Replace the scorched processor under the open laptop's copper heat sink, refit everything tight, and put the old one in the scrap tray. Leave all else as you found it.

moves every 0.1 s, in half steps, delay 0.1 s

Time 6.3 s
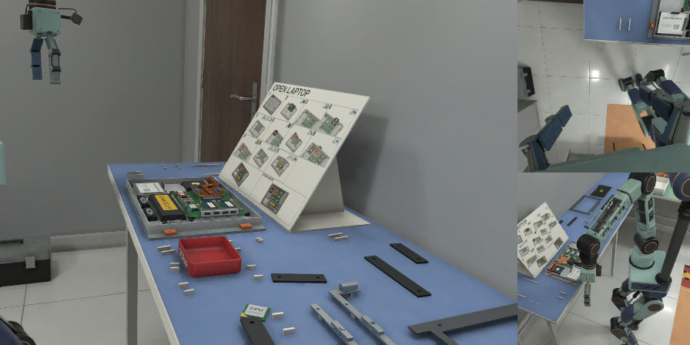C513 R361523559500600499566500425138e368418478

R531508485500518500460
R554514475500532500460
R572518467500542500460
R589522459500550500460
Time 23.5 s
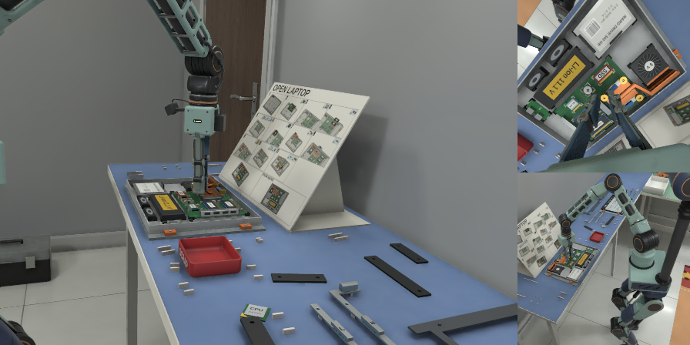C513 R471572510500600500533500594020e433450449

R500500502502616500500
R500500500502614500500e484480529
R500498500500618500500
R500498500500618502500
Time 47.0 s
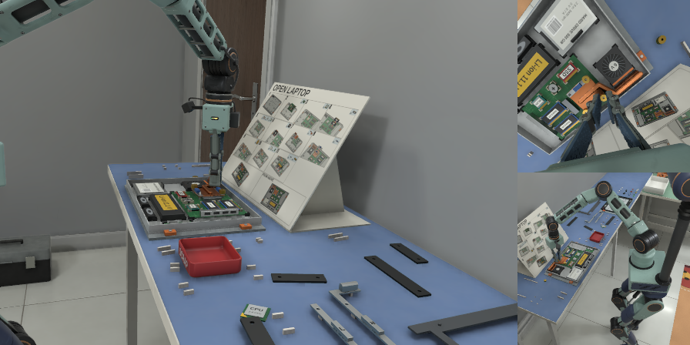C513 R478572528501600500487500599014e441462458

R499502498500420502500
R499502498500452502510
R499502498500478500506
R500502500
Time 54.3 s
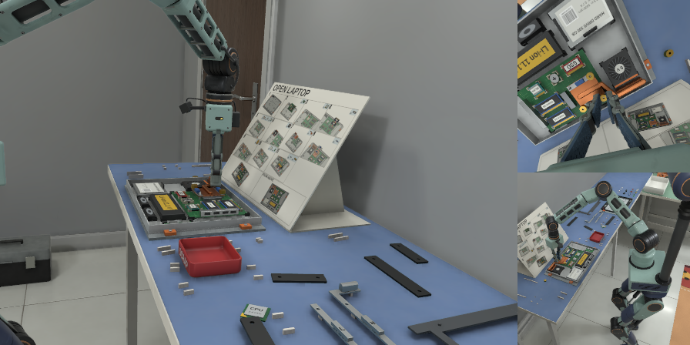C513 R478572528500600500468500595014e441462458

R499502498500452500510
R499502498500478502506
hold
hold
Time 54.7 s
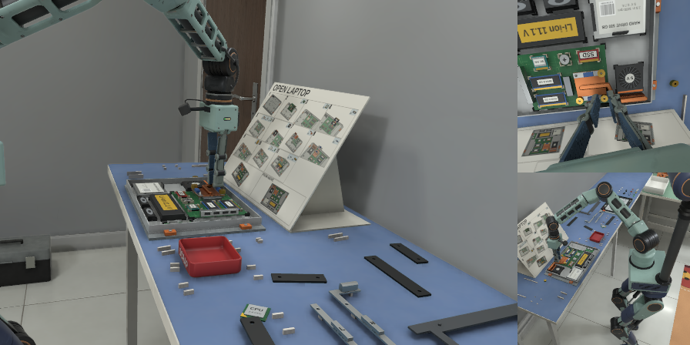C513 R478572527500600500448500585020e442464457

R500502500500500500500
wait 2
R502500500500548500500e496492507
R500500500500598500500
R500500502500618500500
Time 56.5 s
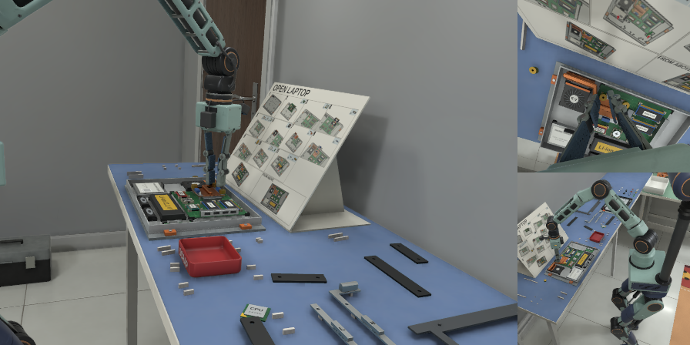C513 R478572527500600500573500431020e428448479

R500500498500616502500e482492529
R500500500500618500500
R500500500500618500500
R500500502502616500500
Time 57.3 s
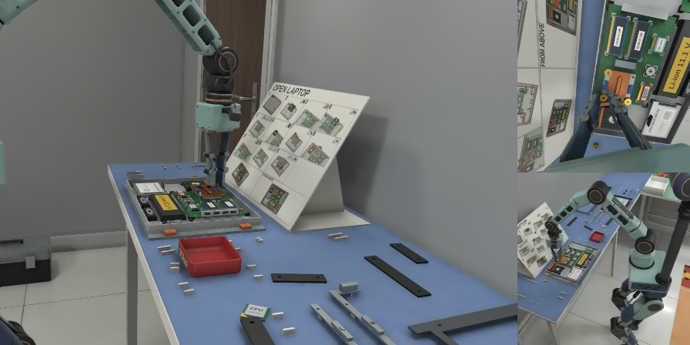C513 R478572528500600500419500442020e420446492

R500500500500616500500
R500500502500614500500
R500500500500616500500
R500500500500618500500
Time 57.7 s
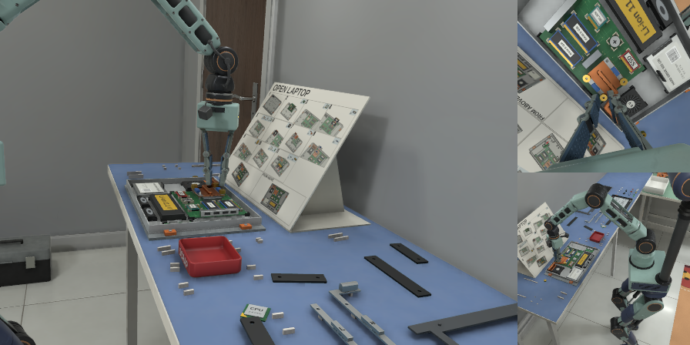C513 R478572528500600500403500525020e415447500

R498502500500610500500
R500502500500582500500
R500500500500550500480
R500500500500522500500
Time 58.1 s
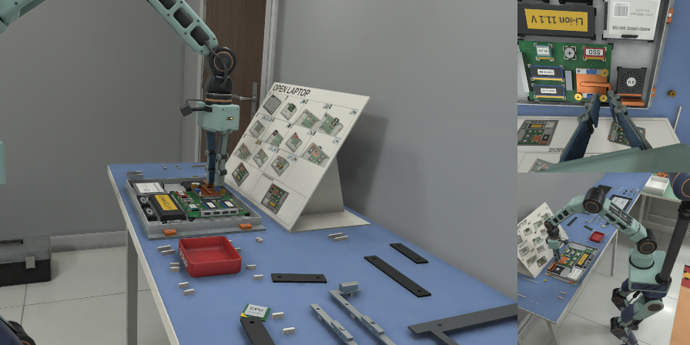C513 R478572528500600500439500579020e412448505

hold
hold
hold
hold
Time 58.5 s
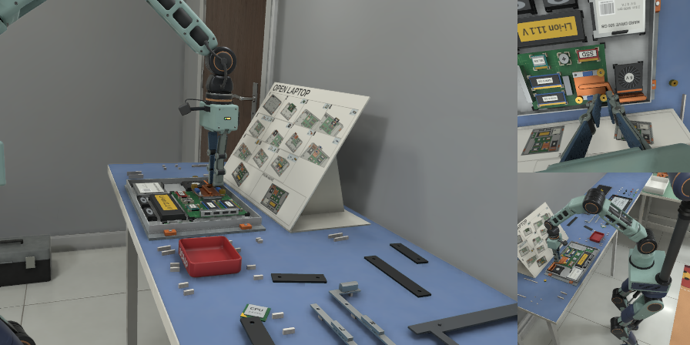C513 R478572527500600500448500585014e411448505

hold
hold
R500500500500452500500
R500500500500404500500
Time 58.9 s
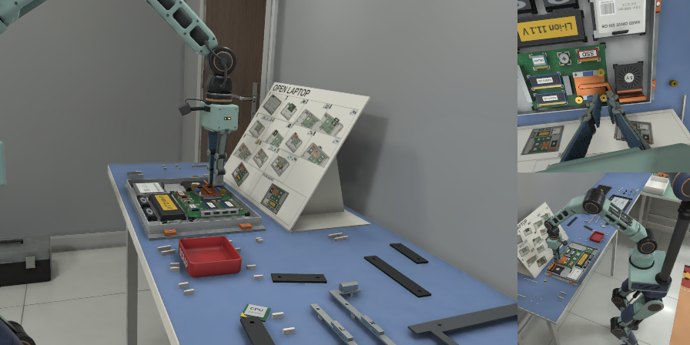C513 R478572527500600500436500577014e412448504

R500500500500386500500
R500500500498384500500
R500500500500382500500
R500500500500384500500
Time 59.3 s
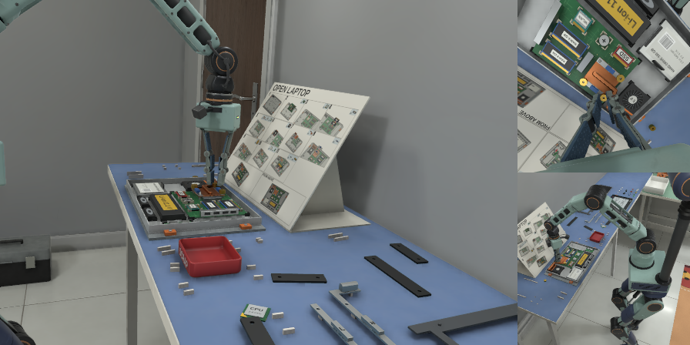C513 R478572527500600500400500500014e416447498

R498500500500384500500
R498500500500382500500
R498500500500384500500e523500460
R498500500500384500500
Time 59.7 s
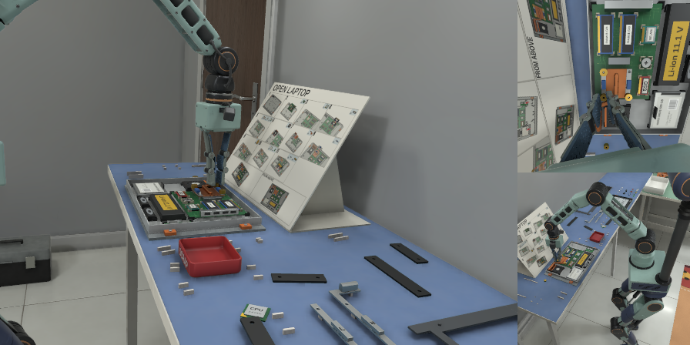C513 R478572528500600500436500423014e421446491

R500500500500384500500
R500500500500382500500
R500500498500384500500
R499500498500384500500
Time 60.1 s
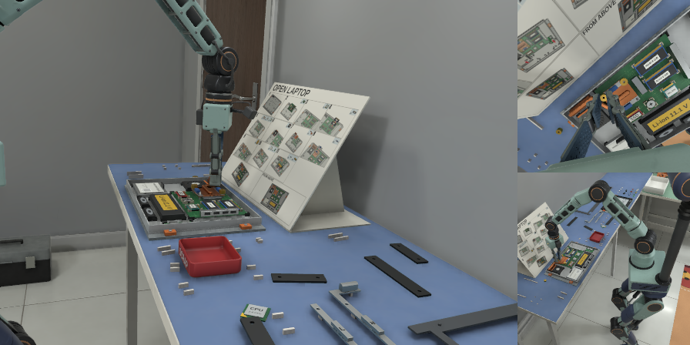C513 R478572528500600500519500402014e425447484

R499500498500384500500
R499502498498384500500e524512465
R499502498498384500500
R500502498500384500500
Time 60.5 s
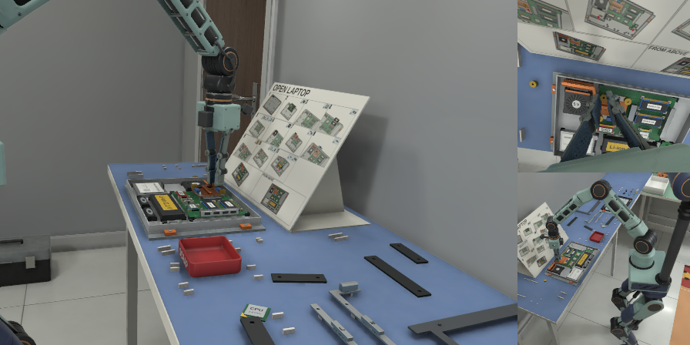C513 R478572528500600500587500451014e429449476

R500502498500384500500
R500502498498382500500
R499502498498382500500
R499502498498382500500
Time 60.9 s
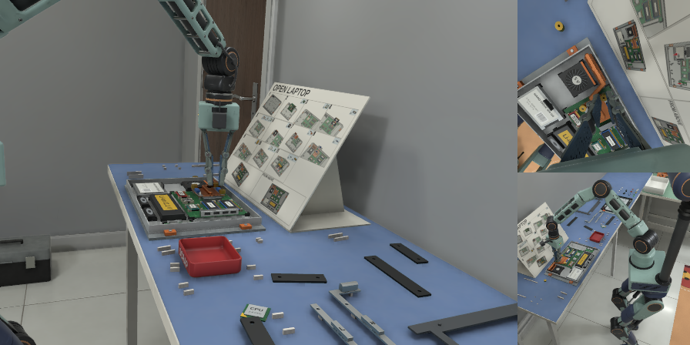C513 R478572528500600500593500536014e434453470

R499502498500384500500e523524467
R499502498500386500500
R499502498500384500500
R499502498500384500500
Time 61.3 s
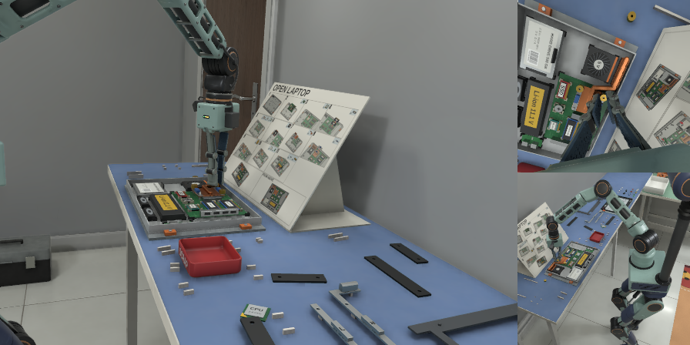C513 R478572528500600500531499595014e438457463

R499502498498384500500e520530472
R499502498498390500500
R499502498500418500500
R499502498500450502510
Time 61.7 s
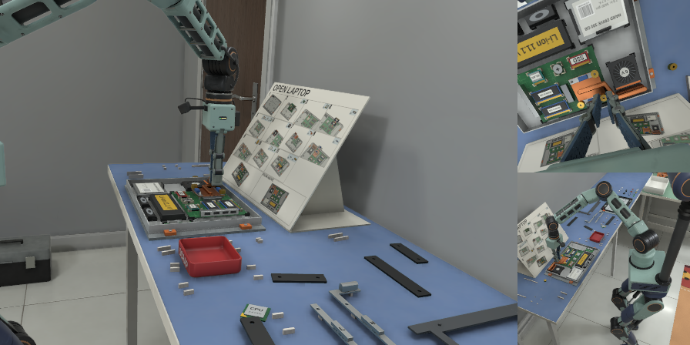C513 R478572528500600501457500590014e441463458

R499502498500476502506
hold
hold
hold
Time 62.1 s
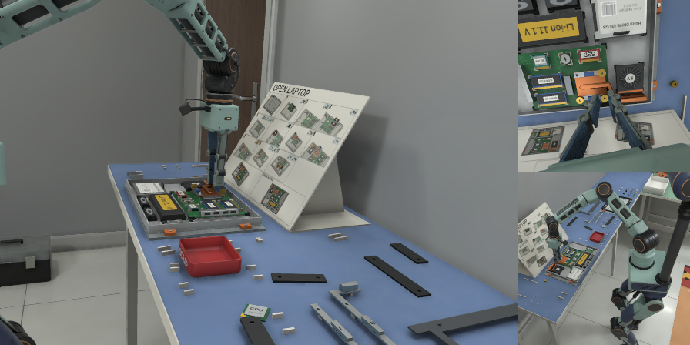C513 R478572527500600500447499585020e442464457

hold
hold
R500500500500550500500
R500500500500598500500
R500500502500616500500
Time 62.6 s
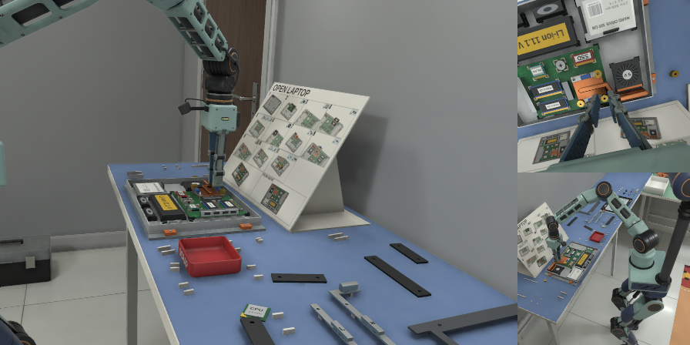C513 R478572527500600500481500598020e440461460

R500500500500616500500e485476525
R500498500500618500500
R500500500500616500500
R500500500500616500500
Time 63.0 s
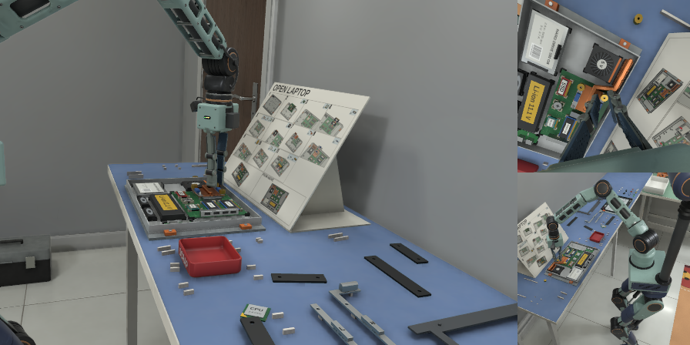C513 R478572528500600500563500578020e436455466

R500500500500618500500
R500498500500616500500e483484527
R500498500500614500500
R500500500501618502500
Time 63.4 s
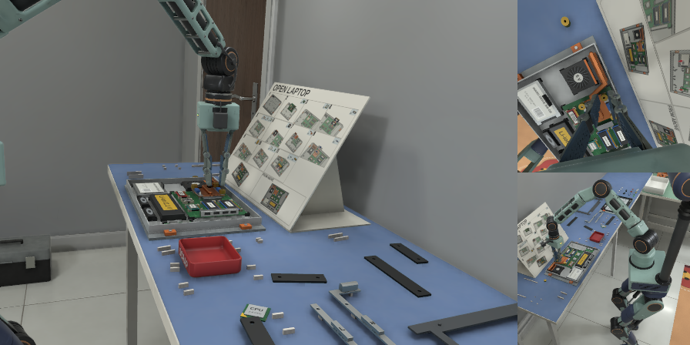C513 R478572528500600500599500512020e433452470

R500500502502618500500
R502500500500616500500
R500500500500614500500
R500500500500618500500
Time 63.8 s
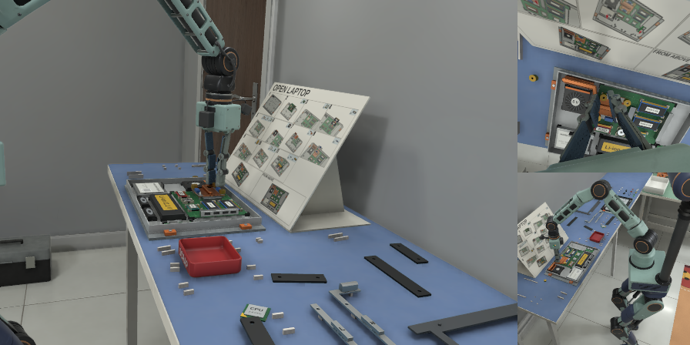C513 R478572527500600500573500431020e429449477

R500500500500618502500
R500498500500614500500e485494527
R500500500500614500500
R500500500502618500500
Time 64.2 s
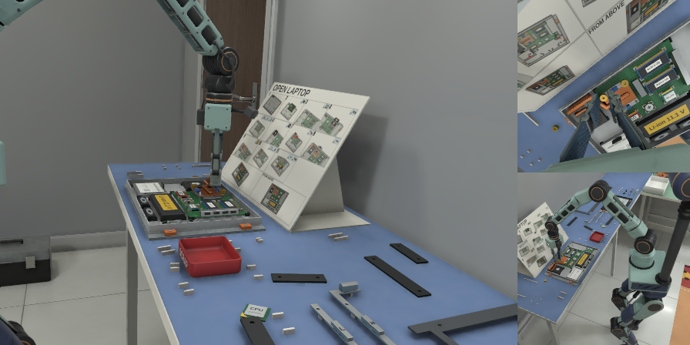C513 R478572527500600500483500402020e424447486

R500500502502618500500
R500500500500616500500
R500500500500614500500
R500500500500616500500
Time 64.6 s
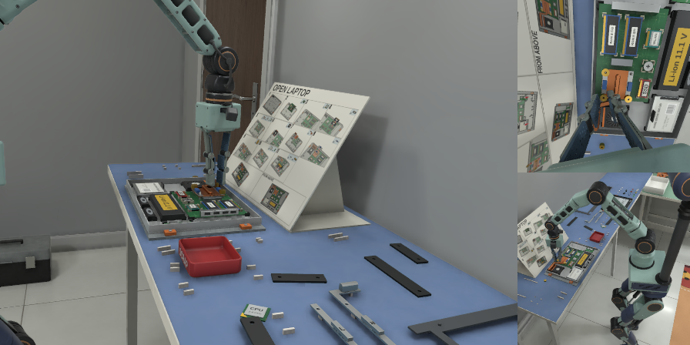C513 R478572528500600500413500451020e419446493

R500500500500616502500
R500500500500616502500
R500502500500616500500e483504527
R498502500500618500500
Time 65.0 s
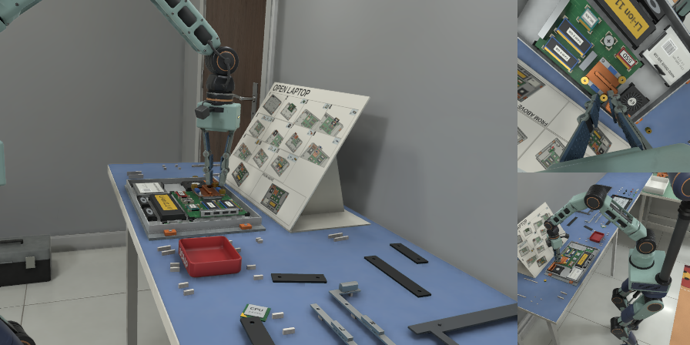C513 R478572527500600500407500536020e415447500

R500500500500610500500
R500500502500584500500
R500500502500550500480
R500500500500522500500e491504512
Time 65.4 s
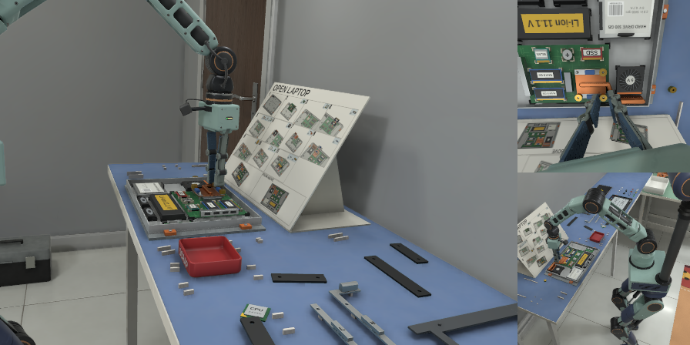C513 R478572528500600500445500584020e412448505

hold
hold
hold
hold
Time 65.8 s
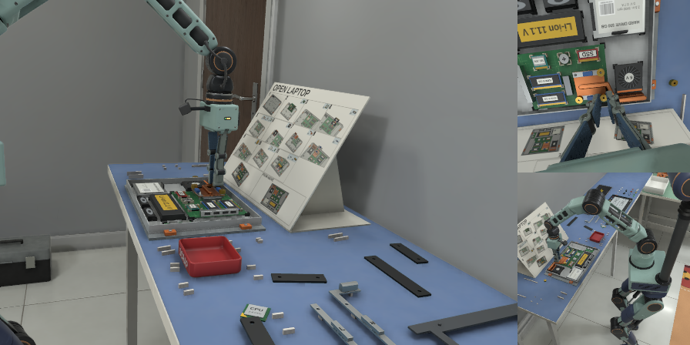C513 R478572527500600500448500585014e411449506

hold
hold
R500500500500452500500
R500500500500402500500
R500500500500386500500
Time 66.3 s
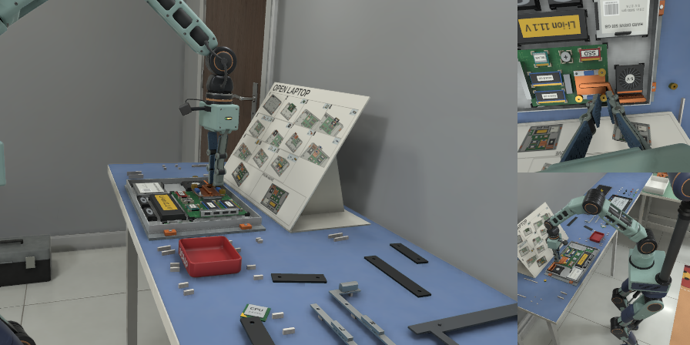C513 R478572527500600500429500570014e413448504

R500500500500382498500
R500500500500382498500
R500500500500384500500
R500500500500384500500
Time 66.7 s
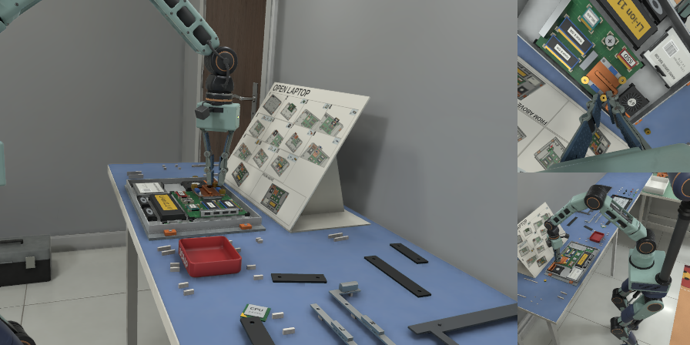C513 R478572527500600500400500501014e416447499

R498498500500384500500
R498498500500382500500e522498462
R498498500500382500500
R498498500500386500500
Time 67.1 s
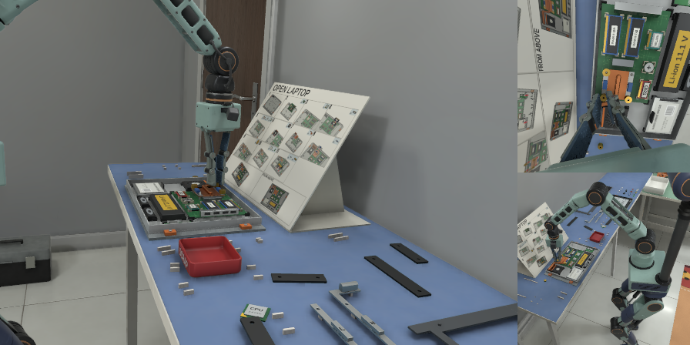C513 R478572528500600500444500417014e421446490

R498498500500384500500
R498498500500384500500
R499498498500384500500
R499498498500382500500e524508463
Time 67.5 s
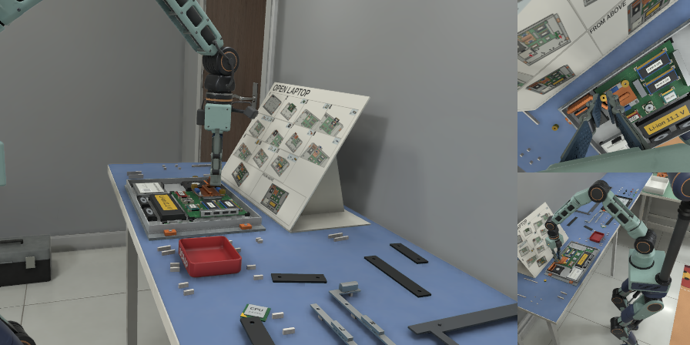C513 R478572528500600500527500404014e425447483

R499498498498382500500
R499498498500384500500
R499498498500386500500
R499498498500384500500
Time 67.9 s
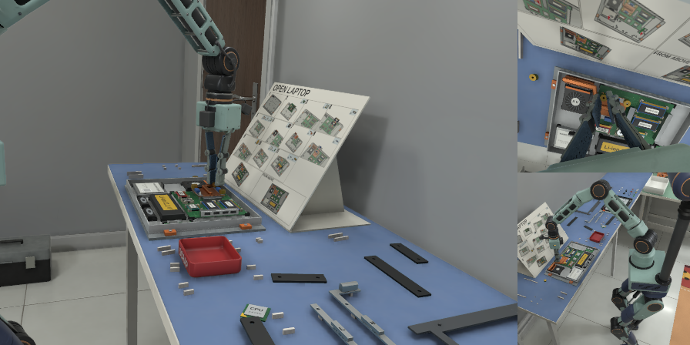C513 R478572528500600500591500459014e430449476

R499498498500388500500e522516464
R499498498500420500500
R499498498500452500500
R499496498500476500500
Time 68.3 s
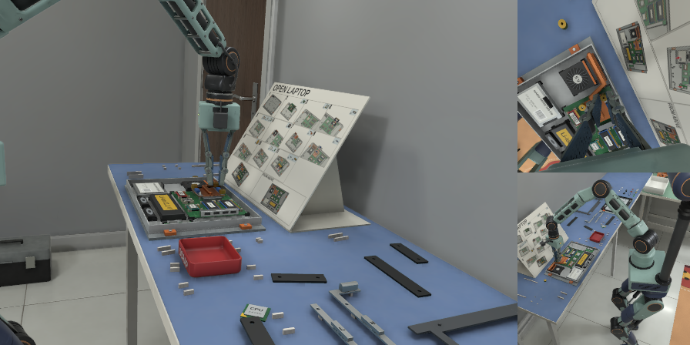C513 R478572528500600500596500528014e433452470

hold
R499494498
hold
hold
R499494498498452500500
